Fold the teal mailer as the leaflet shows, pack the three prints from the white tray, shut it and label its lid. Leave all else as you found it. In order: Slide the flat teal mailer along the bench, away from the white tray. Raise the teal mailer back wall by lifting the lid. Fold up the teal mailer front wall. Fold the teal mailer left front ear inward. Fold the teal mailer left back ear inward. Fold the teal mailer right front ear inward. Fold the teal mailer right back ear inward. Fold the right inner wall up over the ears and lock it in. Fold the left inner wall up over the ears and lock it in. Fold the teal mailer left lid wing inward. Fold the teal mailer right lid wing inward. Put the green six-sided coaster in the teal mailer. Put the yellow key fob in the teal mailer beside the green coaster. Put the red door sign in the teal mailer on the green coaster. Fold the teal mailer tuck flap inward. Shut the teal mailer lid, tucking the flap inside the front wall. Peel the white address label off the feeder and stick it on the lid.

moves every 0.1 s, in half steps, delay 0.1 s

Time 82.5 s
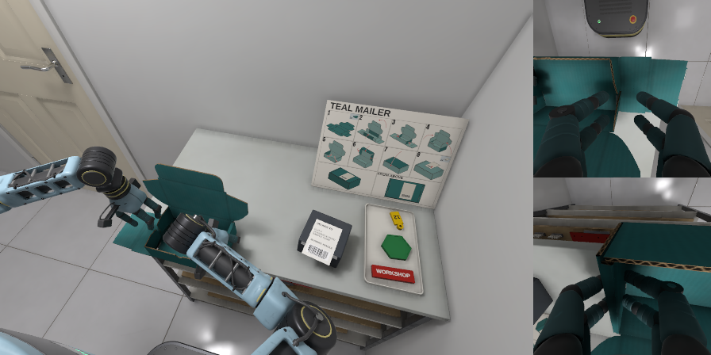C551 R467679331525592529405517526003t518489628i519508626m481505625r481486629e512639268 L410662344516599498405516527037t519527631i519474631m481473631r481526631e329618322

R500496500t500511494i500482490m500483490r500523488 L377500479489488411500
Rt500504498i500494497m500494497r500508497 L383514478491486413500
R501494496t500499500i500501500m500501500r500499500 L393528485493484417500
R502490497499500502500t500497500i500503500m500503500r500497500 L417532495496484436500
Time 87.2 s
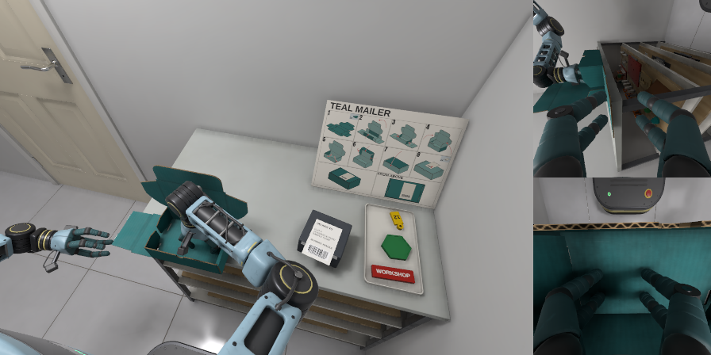C551 R450683336500600500403500526049t519467631i519533631m481533631r481467631e506629284 L372691338597525501475597507039t519528631i519472631m481472631r481528631e303631278

L533556492
L544534490
Ri500504501m500504501 L548514487
L536492491
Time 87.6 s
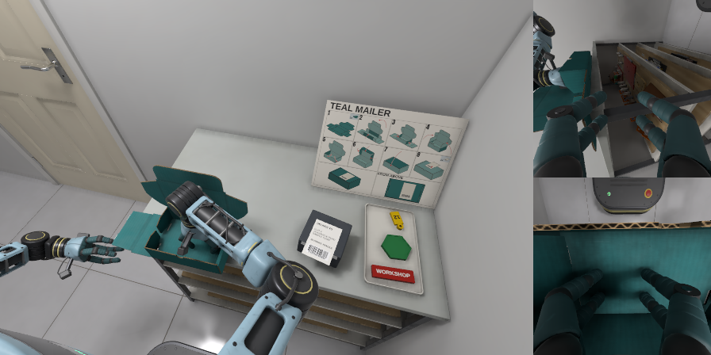C551 R450683336500600500403500526049t519467631i519532631m481532631r481467631e506629284 L377700337597525501475597507039t519528631i519472631m481472631r481528631e310640278

L519472494501500506500
L504446501502500511500
L502424501503500517500e444426500
L507410500503500520500e439408506
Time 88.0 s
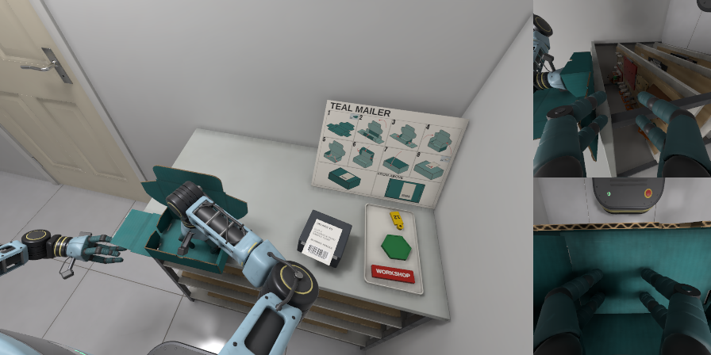C551 R450683336500600501403500526049t519467631i519533631m481533631r481467631e506629284 L381695336596529502471596507039t519528631i519472631m481472631r481528631e308638276

Rt500499500 L517406497508502520500e444402514
L528410498517510517500e461418521
Ri500505501m500505501 L538416505527518514500t500502500i500498500m500497500r500502500e478440528
L548426519526524511500
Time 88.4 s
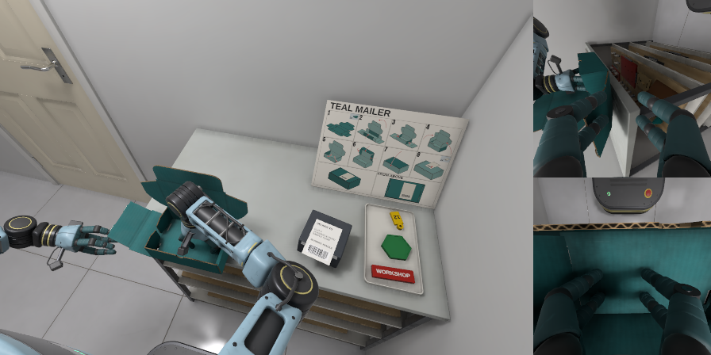C551 R450683336500600501403500526049t519467631i519533631m481533631r481467631e506629284 L383680336592539502461591514039t519528631i519472631m481473631r481528631e298622278

L556436532519524511500t500504500i500496500m500494501r500504500
L563444540509522511500m500494501
Rr500499500 L566452542501514513500t500505500i500495500m500491500r500505500
L568460536494498515500m500491500
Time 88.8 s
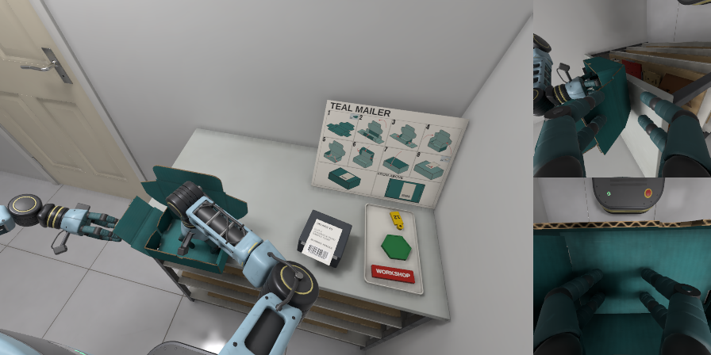C551 R450683336500600501403500526049t519467631i519533631m481533631r481467631e506629284 L392670341589545494458586528046t519532631i519469631m481469631r481531631e299620285

L570468530488482516500t500504500i500495500m500490500r500505500
L567476523488472516500m500492500
Ri500505500 L563480518491468513500
L545486512m500499500
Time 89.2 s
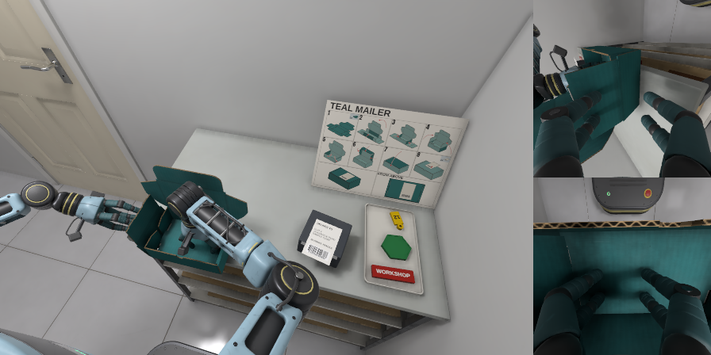C551 R450683336500600501403500526049t519467631i519533631m481533631r481467631e506629284 L403665346585553498448583520054t519536631i519465631m481460631r481536631e303623292

L525492506498486503500m500504500
Li500498501
Rm500506500 Li500497501
Rt499499500
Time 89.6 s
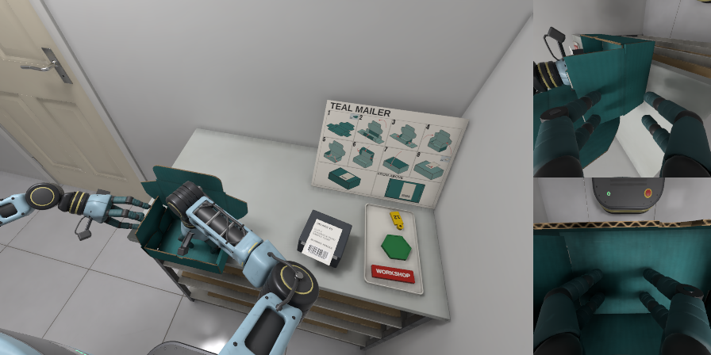C551 R450683336500600501403500526052t519467631i519535631m481532631r481467631e506629284 L407664347583555505445582514055t519536631i519464631m481462631r481536631e305623294

Ri500502501m500506501
Ri500501501
Rt500498501i500500501 L504500501
L518500496
Rt500499501 L534502490
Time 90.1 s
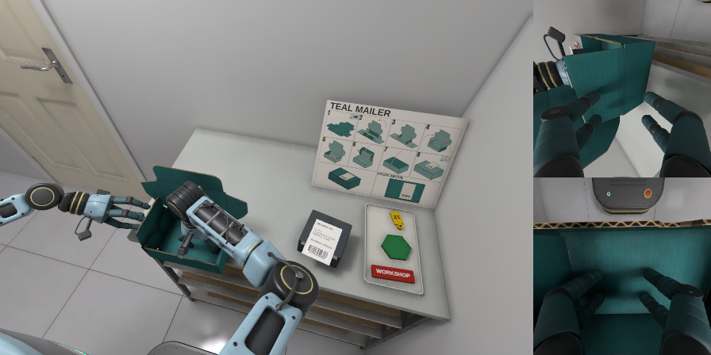C551 R450683336500600500403500526052t518467631i519535631m481533631r481467631e506629284 L407664347583555505445582514056t519536631i519463631m481463631r481536631e305623294

Ri500499501 L545508485
Rm500507501r500500501 L548516485502500501500t500499501i500500499m500501500r500499500
L544522487504500508500t500496500i500506499m500507499r500493499
Ri500498501 L538524488506498516500t500491499i500513498m500514498r500486498
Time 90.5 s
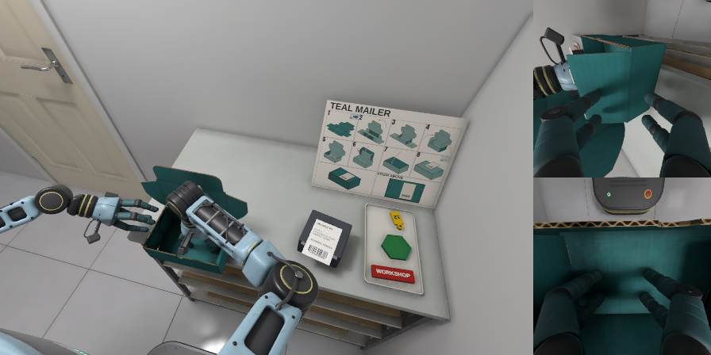C551 R450683336500600500403500526052t518467631i519535631m481533631r481467631e506629284 L413665345583555505445582514056t519536631i519464631m481463631r481536631e307627296

L531522490511498533500t500483496i500526494m500525494r500475494
Rt501499500i500498500 L523518492515496548500t500482496i500529493m500526493r500474493
L518514496521494557500t500505502i500497502m500493502r500508502
Rt501500500i500497500 L519514494522494559500m500485504r500515504
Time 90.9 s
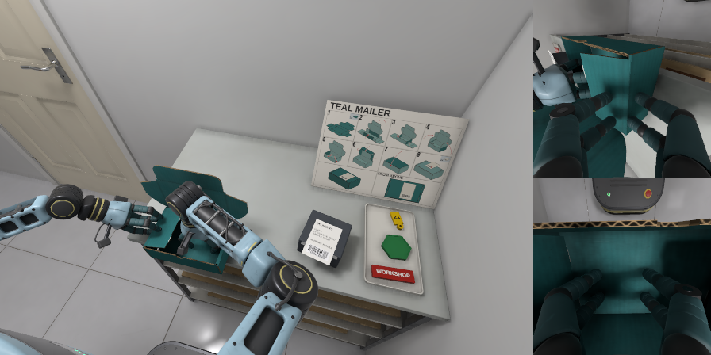C551 R450683336500600500403500526052t518466631i519534631m481533631r481466631e506629284 L417669344571569509430569518024t518523629i519482628m481487626r481513626e311629300

Rr500501500 L521516495524494559500t500511503i500484504r500520505
L517516497523494558500t500504501i500490501m500494501r500508501
Rr500501500 L513516499522496555500t500499500i500494501r500502501
Ri500496500 L508518499519496553500t500495499i500498500m500502500r500497500
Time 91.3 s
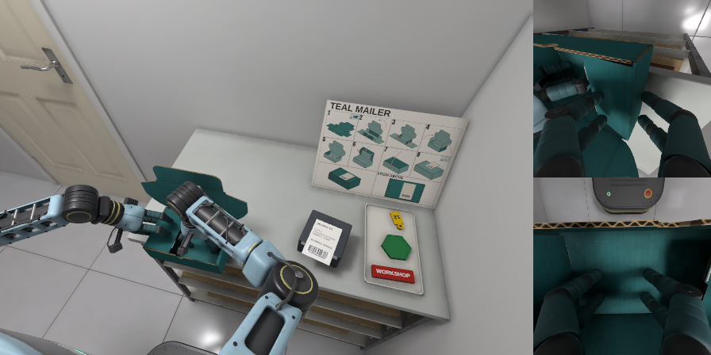C551 R450683336500600501403500526052t519466631i519535631m481534631r481467631e506629284 L419672343546586521412541523049t518532632i519467631m481471631r481531631e321633307

L508520499517498552500t500493498i500511498m500509498r500490498
Rt500501500i500495500m500504500 L507522497514500549500i500512498r500491498
Rm500504501 L504520498512500545500t500495499i500513498m500508499r500492498
L501518498511500540500t500496500m500506500r500494499
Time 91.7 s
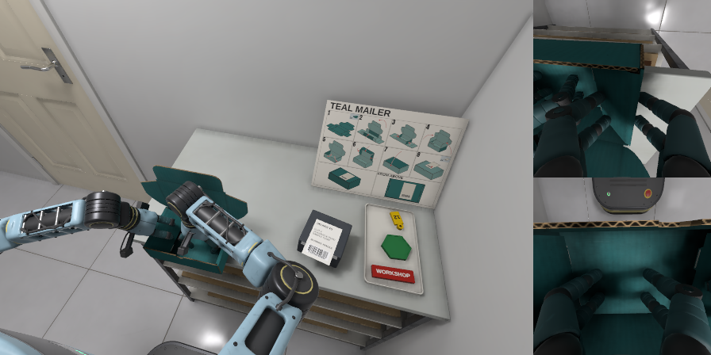C551 R450683336500600500403500526052t519467631i519535631m481534631r481467631e506629284 L420675343520593530404512525038t518526630i519472630m481478629r481524630e333635314

Ri500494500 L500516500508500533500t500496500m500504500r500494499
L498514499508500527500i500507499m500504499r500493499
Ri500493500m500503501r500501501 L497510500t500494499i500510498m500507498r500490498
L494506501501500506500t500493499i500511498m500508498r500489498
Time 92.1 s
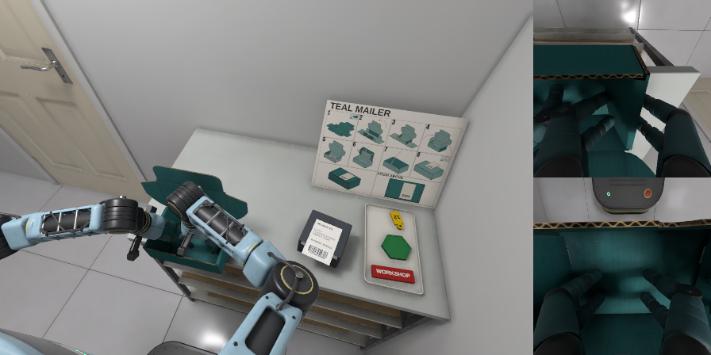C551 R450683336500600501403500526052t519467631i519535631m481534631r481467631e506629284 L419677343502594535403493525027t518522630i519479629m481483629r481521630e342636317

L492504501497502498500t500493498i500511497m500508498r500488497
Rt500501501i500493500 L492502501496502495500t500494499i500512497m500508498r500487497
Rm500502501 L489502502497502493500t500494498i500514495m500509497r500487496
Ri500493499m500502500 L489504502497500493500i500516494m500511496r500486495
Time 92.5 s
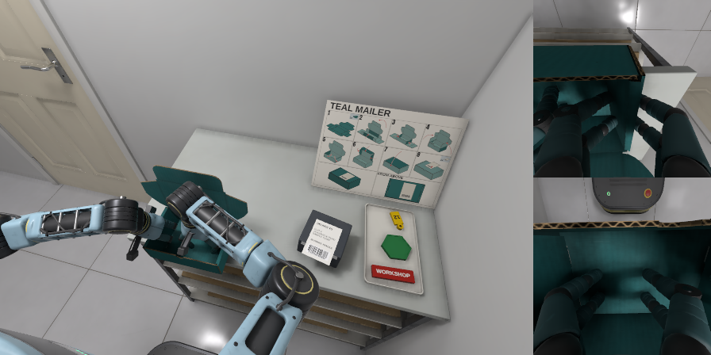C551 R450683336500600501403500526050t519467631i519534631m481534631r481467631e506629284 L418677343503594535403494525019t518517629i519481630m481487629r481517629e342636317

Lt500494498i500517494m500512495r500486495
Rm500501500 L492504501498500496500i500519493m500514494r500485494
Ri500501500 L492502501495500489500t500494498i500520492m500515493r500485494
Rt500499500i500504500m500499500r500499500 L490502503493500483500t500493497i500521491m500517492r500484493
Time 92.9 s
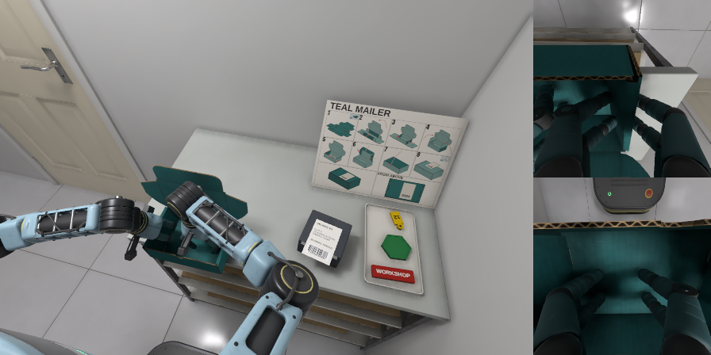C551 R450683336501600500403501526044t519468631i519528630m481536631r481468631e506629284 L418677343506594534403497525018t518515629i519481630m481487629r481515629e340635316

Ri500505501 L489502502493500478500t500492497i500522491m500518492r500483493
Rm500498501 L489500502494502481500i500523490m500519491r500482493
Rt500499500i500504501r500499500 L492500501495500487500t500492497i500524489m500521489r500482492
Ri500505501m500497501 Lt500491497i500525488m500523488
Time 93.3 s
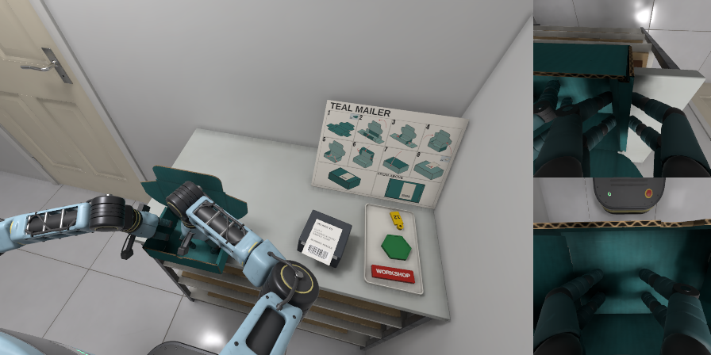C551 R450683336500600500403500526045t519468631i519530631m481535631r481468631e506629284 L418677344516594532404508525015t518514628i519483630m481486629r481513628e334635314

Ri500506501r500498501 L494500501498500496500i500524488m500524487r500482492
Rt500499501m500497501 Lt500491496r500482491
Ri500507501 Lt500487495i500519490m500525486r500478489
Rm500497501 Li500520490m500526485
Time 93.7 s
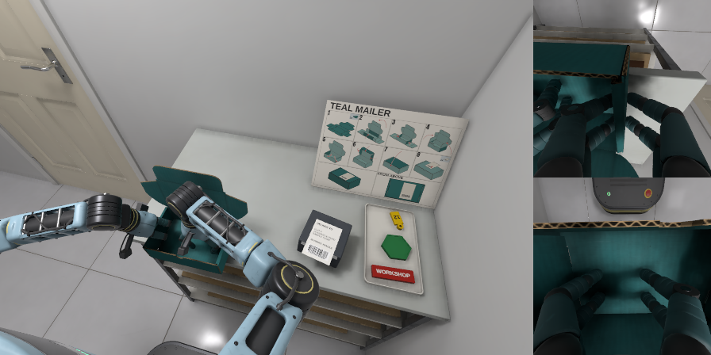C551 R450683336500600501403500526048t519467631i519531631m481535631r481467631e506629284 L417678344518593531404510525004t518512628i519491627m481490628r481510628e333635313

Ri500506500 L498500499501500508500t500486494i500521488r500477488
Rm500496500 L504502498506500526500t500487494i500521488m500525485r500478488
Rr500499500 L506504499507500535500t500490496i500519490m500523487r500481490
Ri500499500 L507506497506500529500t500492497i500517492m500521489r500483492
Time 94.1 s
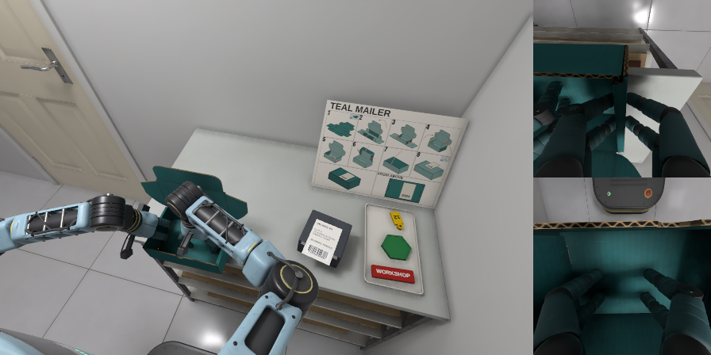C551 R450683336500600501403500526053t519466631i519536631m481534631r481467631e506629284 L417678344511594533403502525003t518510628i519491628m481491628r481510628e335635314

Rt499500500i500497500 L504510498505500521500i500515493m500518490r500483492
Ri500496500 L501512498502500514500t500493497i500513494m500517491r500483492
L501516498502500514500i500512494
Rt500503500i500495500m500495500r500505500 L501518498501502513500t500493497i500511495m500515492r500483492
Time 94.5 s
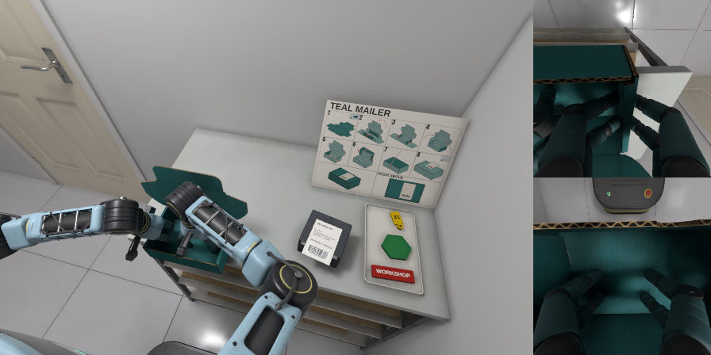C551 R450683336500600501403500526054t518466631i519536631m481533631r481466631e506629284 L417678344499593536404490524004t518511629i519491628m481492628r481512629e342636317

Rt500507499i500490499m500489499r500511499 L501520498502502511500
Rt500511498i500484497m500484497r500516497 L501522498500502510500i500512495m500512495
Rt500511498m500483497r500516497 Lr500483492
Rt500504500i500491499m500491499r500510499 Li500511495m500511495
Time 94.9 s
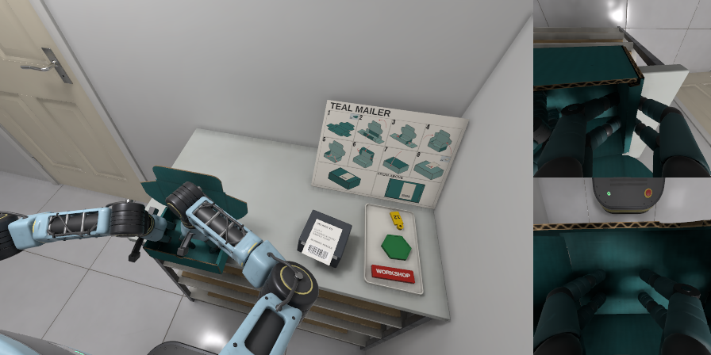C551 R450683336500600501403500526038t518473630i519527630m481528630r481472630e506629284 L418678344493592538404483524004t518512629i519492627m481493627r481513629e345636318

Rt500499501i500500501m500499501r500501501
Rt500497501i500505501m500503501r500495501
Rt500497501i500506501m500505501r500493501
Rt500496501i500507501m500507501r500492501
Ri500507502m500508502r500492502 L498518499
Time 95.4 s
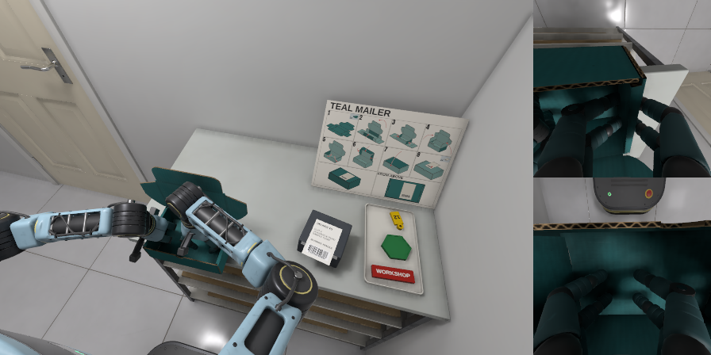C551 R450683336501600500403500526034t518473630i519523629m481523629r481477629e506629284 L418678344493592538405483524004t518512629i519492627m481494627r481514629e346636318

Rt500495502i500507502 L498510499
Ri500507502 L498504499
Rt500495501m500507501r500493501 L498500499
Rm500507501 L500500500t500494498i500508497m500508497r500487495
Ri500507501 L500500500t500498500i500503499m500503499r500495499
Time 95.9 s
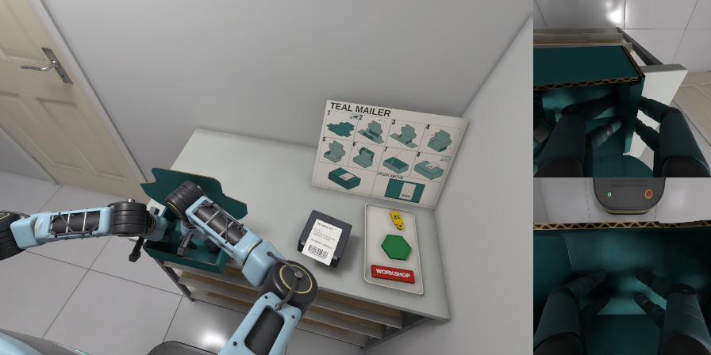C551 R450683336500600500403500526036t518473630i519525630m481525630r481475630e506629284 L418678344493592537405483524004t518512629i519491627m481493627r481514629e346636318

L498492499497500498500t500501500i500499500m500499500r500501500
L496464495486500492500t500503500i500497500m500497500r500503500
L493434493474498484500t500500499i500501499m500501499r500500499
L485416494462492478500t500501499i500500499m500500499r500501499e467470511
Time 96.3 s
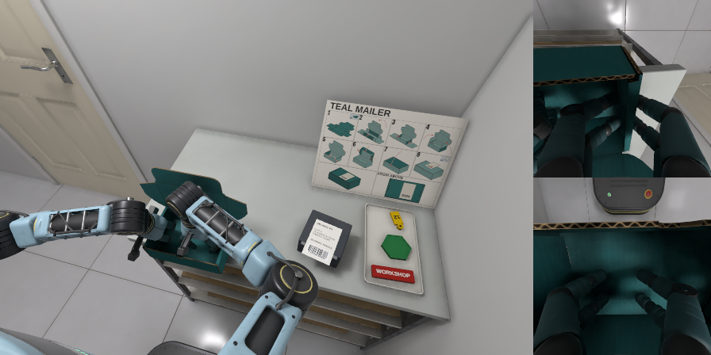C551 R450683336500600500403500526037t519472630i519526630m481526630r481473630e506629284 L417676343494593535404484525008t518514629i519489628m481491628r481516630e346635318

L472420502454484472500t500506500i500495500m500493500r500505500e452458513
Rr500495501 L454432514445470466500t500511502i500486502m500484502r500510501e436462501
L438444522437456460500t500509502i500488503m500487503r500508502
L429456528433448460500t500507502i500490503m500489503r500506502
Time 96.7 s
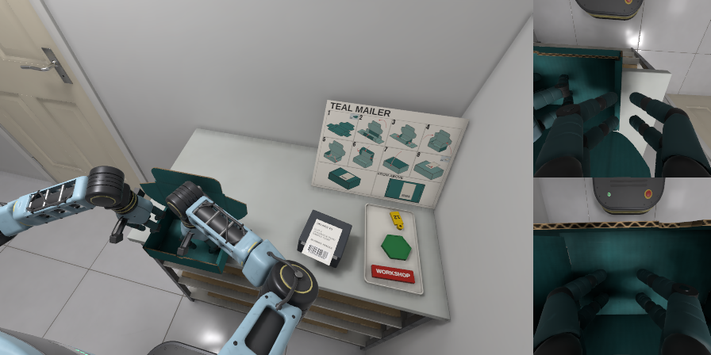C551 R450683336500600500403500526038t519472630i519527630m481527630r481473630e506629284 L414664343506599513402503519019t518519629i519484628m481485628r481520630e339630320

L425466530433446460500t500503501r500503501
L424474532435446461500
L424478532436446462500i500499500m500499500
L430480534436444462500
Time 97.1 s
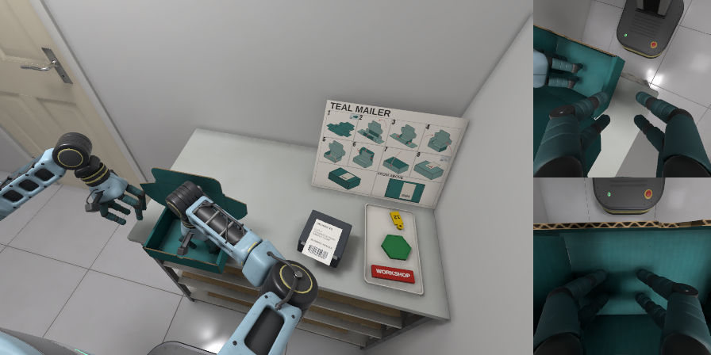C551 R450683336500600500403500526038t519472630i519527630m481527630r481473630e506629284 L402657347530594481405527483034t518525631i519475631m481475631r481525631e327628315

L439482540435444461500t500499500i500501500m500502500r500498500
L459486547436446462500m500501500r500499500
L481490555438448463500
L507494563439450464500t500496499i500506499m500506499r500494499
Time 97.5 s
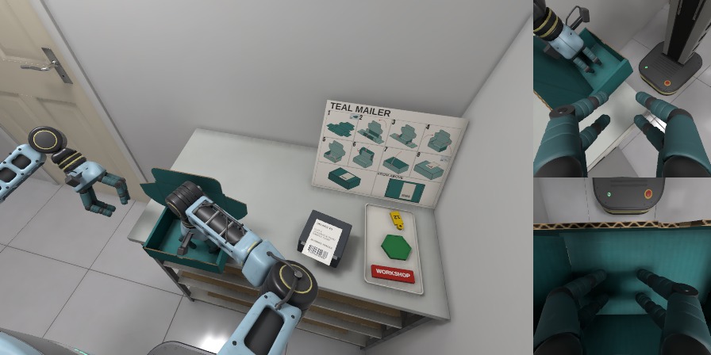C551 R450683336500600500403500526038t519472630i519527630m481527630r481473630e506629284 L392654352558573463424532444034t518525631i519475631m481476631r481525631e321629310

L528498571440450467500t500499500i500501500m500501500r500499500
L542502579441448466500t500496499i500505499m500506499r500494499
L553504581443448467500t500500501i500500501m500501500r500499500
L552504576446452469500i500499500m500498500r500501500
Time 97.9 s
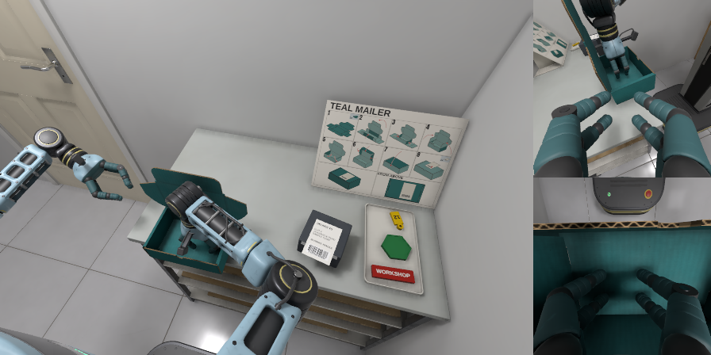C551 R450683336500600500403500526038t519472630i519527630m481527629r481473630e506629284 L395652364581545462449520416028t518523631i519478630m481479631r481522631e328633312

L545502564454460475500i500498501
L532502542470474484500
hold
hold
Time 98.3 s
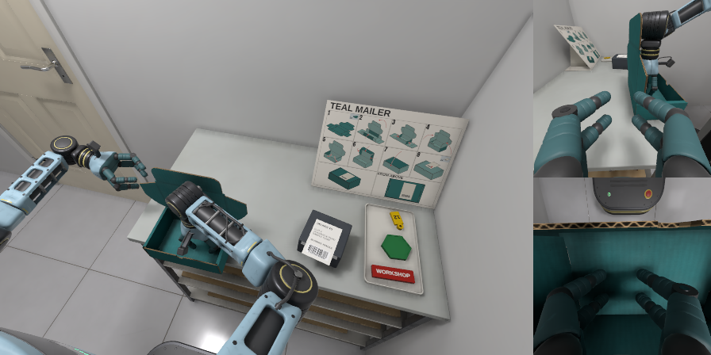C551 R450683336500600500403500526038t519472630i519527630m481527629r481473630e506629284 L402652375594522473472501404029t518523631i519477631m481477631r481522631e336635315

L504500501500498500500
hold
L503500500
L514500498
L535500493
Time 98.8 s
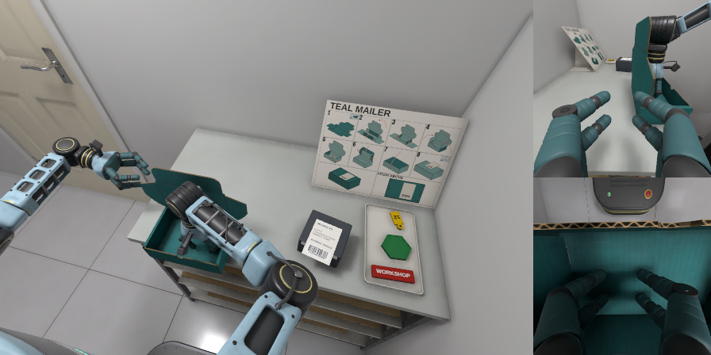C551 R450683336500600500403500526038t519472630i519527630m481527629r481473630e506629284 L403652376595520475475500403030t518523631i519477631m481477631r481522631e337636315

L554500487
L565500485
L552500475
L527500458e478518472
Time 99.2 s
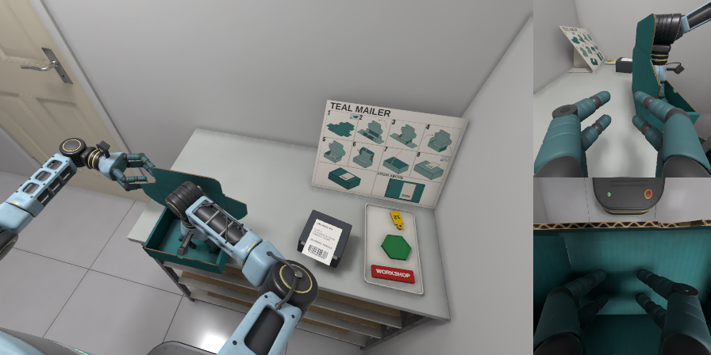C551 R450683336500600500403500526038t519472630i519527630m481527629r481473630e506629284 L409652375595521475475500403030t518523631i519477631m481477631r481522631e339637314

L504500442
L493500431
L499500433
L508498440t500501500
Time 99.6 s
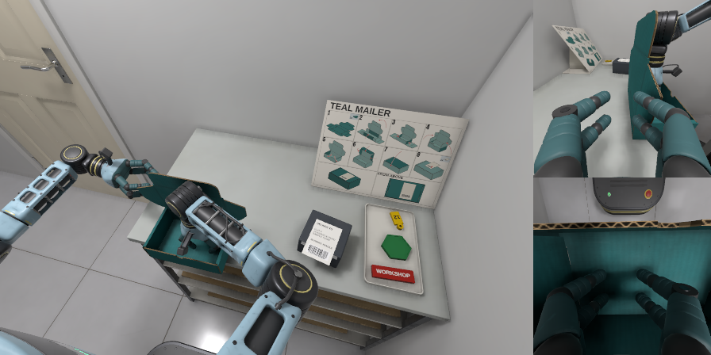C551 R450683336500600500403500526038t519472630i519527630m481527629r481473630e506629284 L412652367595521476475500403029t518522631i519477631m481477631r481522631e334640309

L519498452t501507500i500496500m500496501r500505501
L528498464t501508500r500506501
L535500471t501511499i500495499m500495500r500508500
L542500476t500511500i500496500r500504500
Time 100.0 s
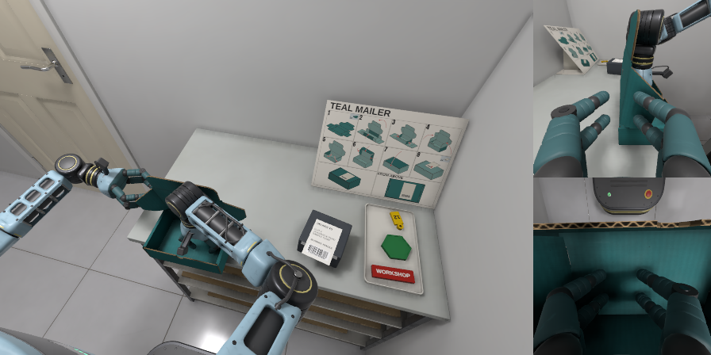C551 R450683336500600500403500526038t519472630i519527630m481527629r481473630e506629284 L414652359595521476475500403032t519523630i519475631m481474631r481525631e330643303

L547500479i500498500r500501500
L548500485r500499500
L547500489t500500501i500503500m500503500r500497500
L543500494t500492500i500511498m500511498r500489498
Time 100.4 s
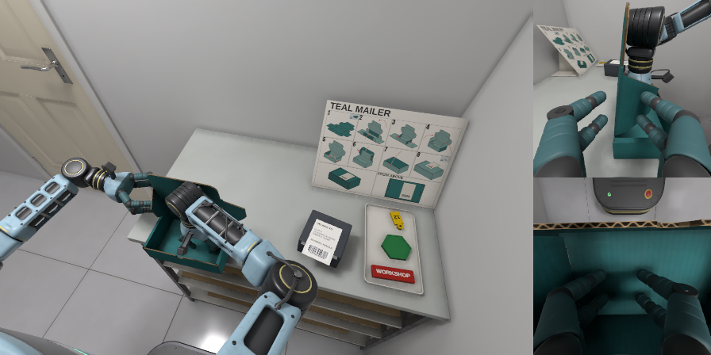C551 R450683336500600500403500526038t519472630i519527630m481527629r481473630e506629284 L420652355595521475475500403045t519532630i519472631m481471631r481529631e332644302

L540500499t500487498i500517495m500518495r500483495
L536500501t500489497i500515495r500485495
L532500503t500498500i500503499m500503499r500497499
L528500502t500494500i500504500m500505500r500496500
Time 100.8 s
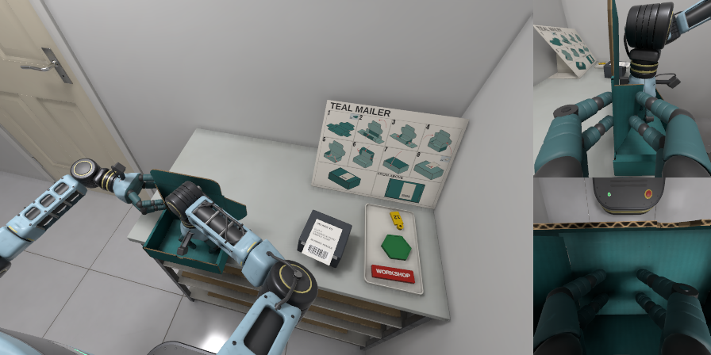C551 R450683336500600500403500526038t519472630i519527630m481527629r481473630e506629284 L427652355595520475475500403023t519523629i519484628m481484628r481516628e335645303

L524500505t500494500i500505500m500506500r500495500
L521500508t500493499i500508499m500508499r500492499
L517500507t500493498i500509497m500510497r500491497
L514500508t500493498i500510497m500510497r500490497
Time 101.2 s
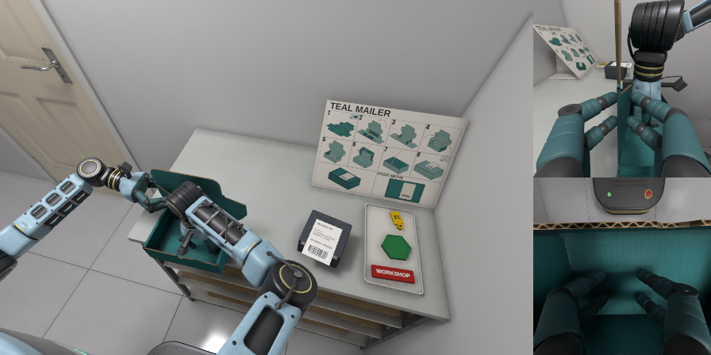C551 R450683336500600500403500526038t519472630i519527630m481527629r481473630e506629284 L430652355595521475475500403012t519517629i519489628m481488628r481512628e338645305

Lt500493499i500510497m500510497r500489497
Li500510496m500510496r500487495
Lt500494498i500511495m500511495r500486494
Lt500493497i500512494m500513494r500485493
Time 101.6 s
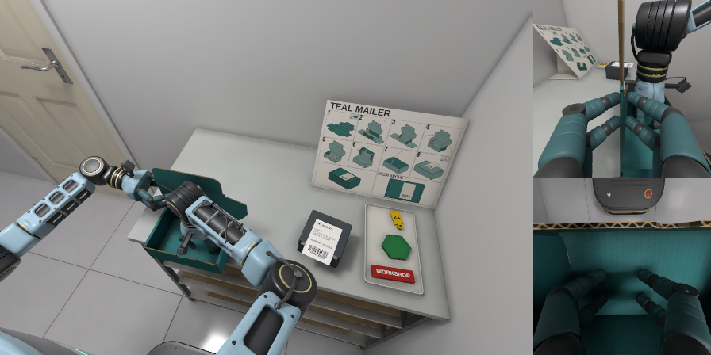C551 R450683336500600500403500526040t519471630i519527630m481527629r481472630e506629284 L431652357595521475475500403004t519512629i519492628m481492628r481511628e339645306

Li500513493m500514493r500484492
Lt500492497i500515493r500483492
hold
Li500514493
L502500497t500496499i500507497m500507497r500491497
L497500490t500501500i500500499m500501500r500501500
L489500487t500502500i500498500m500498500r500502500
L479500488t500504500i500496500m500496500r500504500
L470500491t500500499i500499500m500500499r500501500
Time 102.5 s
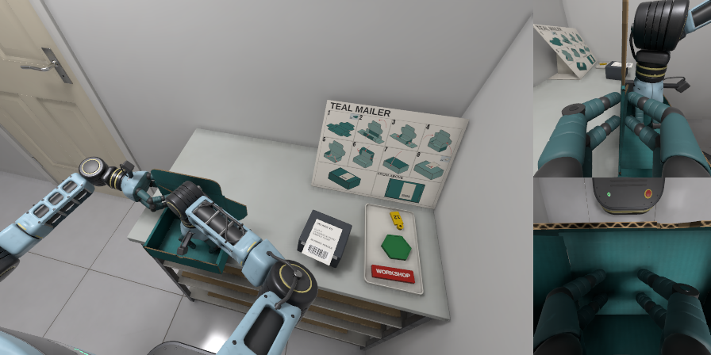C551 R450683336500600500403500526040t519471630i519527630m481527630r481472630e506629284 L431652356595521475475500403007t519514629i519491628m481490629r481512628e338645305

L460502494t500501500i500498500m500500499r500502500
L465500497t500510501i500487501m500489500r500511501
Lt500514502i500483502m500485501r500512502
R503516495500500500500 L490500500t500515501i500484502m500485501r500511502
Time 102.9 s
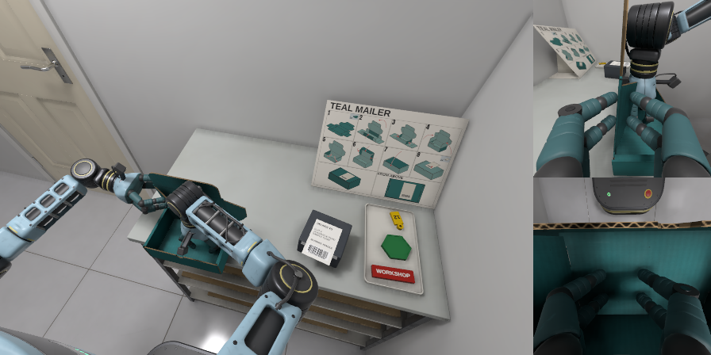C551 R450683336500600500403500526040t519472630i519528630m481527630r481472630e506629284 L425652354595521475475500403018t519519629i519485629m481483630r481516629e334645303

Lt500511501i500493501m500492501r500507501
Lt500507501m500498501r500504501
Lm500501501
Lt500501500
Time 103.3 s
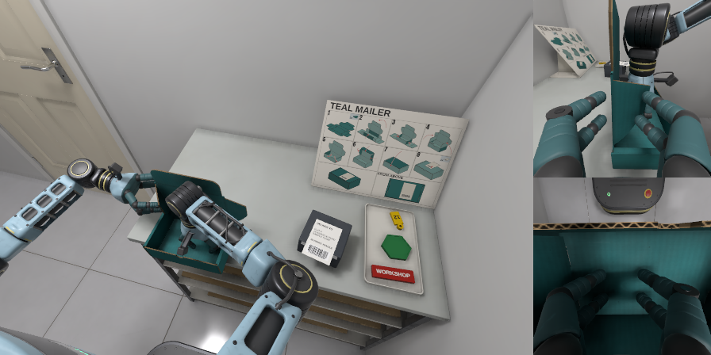C551 R450683336500600500403500526040t519472630i519528630m481528630r481472630e506629284 L424652355595521475475500403047t519534631i519472631m481470631r481526630e333645302

Lt500499500m500501500r500501500
L501500498t500501500r500501501
L477500505t500496500r500501500
L441500514t500495500
R502490494 L410500517503504502500
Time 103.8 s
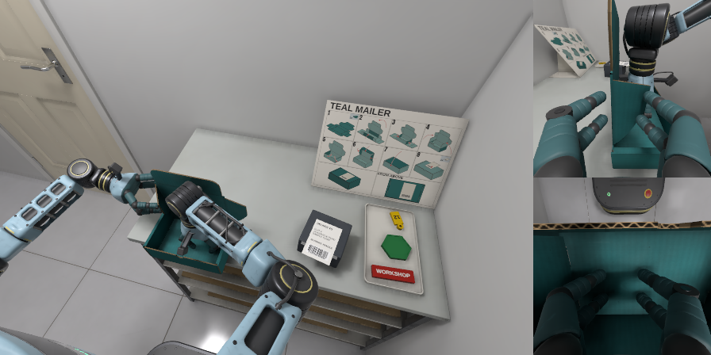C551 R450683336500600500403500526040t519472630i519528630m481528630r481472630e506629284 L423652355595521475475500403047t519535631i519472631m481472631r481528631e333645302

R501452488 L399500512510510507500t500499500m500501500r500499500
R502412484m500504501 L413500485524524515500t500495499i500508499m500509498r500492498e455466508
R505380479500500503500i500501501m500501501 L436500452540540523500t500498499i500502500m500502499r500498499
R526384470502506511500 L457500426552554530500t500498500i500499500m500499500r500501500
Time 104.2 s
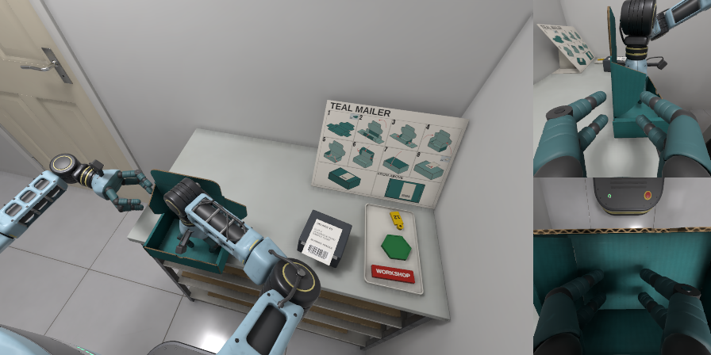C551 R450677335500600500403500526047t518468631i519531631m481531631r481469631e507628284 L408653357593525472470503405041t519530631i519473631m481473631r481527631e326642302

R554402462502514521500t500501500i500499500r500500501 L471502413557560533500i500497501m500496501r500504501
R586428458504524532500t500503500i500495499m500495499r500505500 L476504409561564536500
R610452453503532541500t500502500i500498500m500499500r500502500 L480504407559564537500i500498500m500497500r500502500
R616470454498536548500t500503499i500495499m500495499r500504499 L489504409561564538500m500498500r500502500
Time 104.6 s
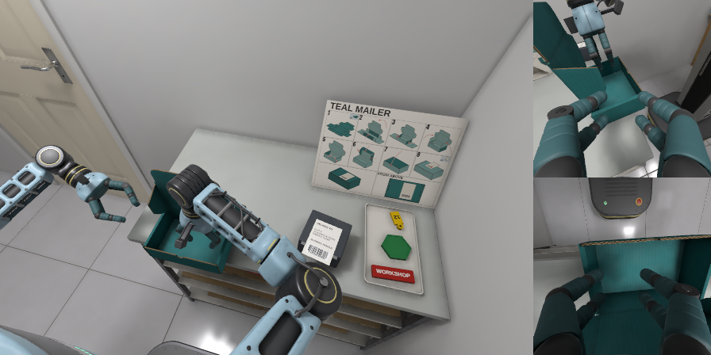C551 R456661330490600502406490532045t518469631i519531631m481531631r481469631e517624279 L402653344575550458441523422040t519528631i519473631m481473631r481527631e320636303

R611478461493540549500t500501500i500500501m500499500r500501500 L502504414562564537500t500502500i500497500m500497500r500503500
R606482472482546553500 L532506427562564537500t500505500i500495500m500495500r500505500
R602484484470552560500t500501501i500500501 L567508447561564536500t500503500i500498500m500498500r500502500e573496566
R601488493461556565500t500502500i500495499m500496500r500504500 L598508462559562534500t500508500i500492500m500492500r500508500e604484591
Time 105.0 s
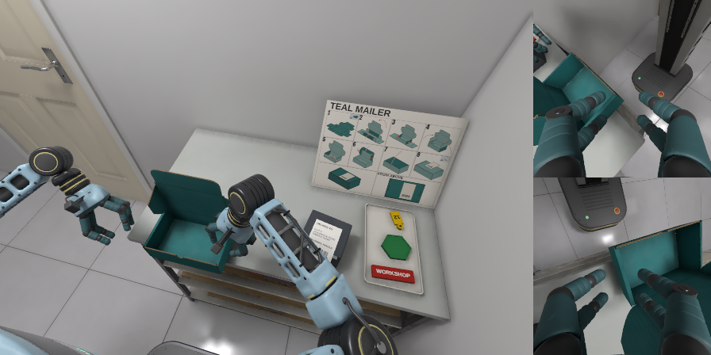C551 R474656324464593504421467552041t518471631i519528631m481528631r481472631e532622258 L401655330546579459414529458044t519530631i519470631m481470631r481530631e319632305

R598490501454558568500t500501500i500498499m500500501r500501500 L617508470559562534500t500502500i500497500m500497500r500503500e624462602
R586490510453556570500t500504499i500493498m500495499r500506499 L622508474559560534500t500509500i500490500m500490500r500510500e638438603
R574490520451556569500t500501500i500499500m500499500r500501500 L622510476560558533500t500502500i500497500m500497500r500503500e649420591
R554492538455552564500t500503499i500495499m500494499r500506499 L616514496549548527500t500512500i500487500m500487500r500513500e646426567
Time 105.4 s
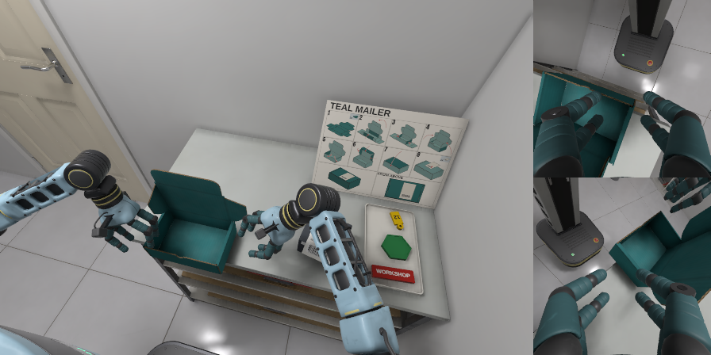C551 R489654324433574501457460581036t518473631i519525630m481526631r481474631e535621248 L418657325516596477401517499055t519536631i519464631m481464631r481536631e337627321

R537496555458548559500t500500501i500501501m500500501r500500501 L607520522536534518500t500502500i500497500m500497500r500503500e634446539
R517498580461546555500t500503499i500495499m500495499r500505499 L591534545520520509500t500513500i500487500m500487500r500513500
R501500606461546555500t500500501i500501501m500500501r500500501 L571548555t500506500i500496500m500496500r500504500
R491500616462544554500t500503499i500496499m500495499r500505499 L543568553t500514500i500486500m500486500r500514500
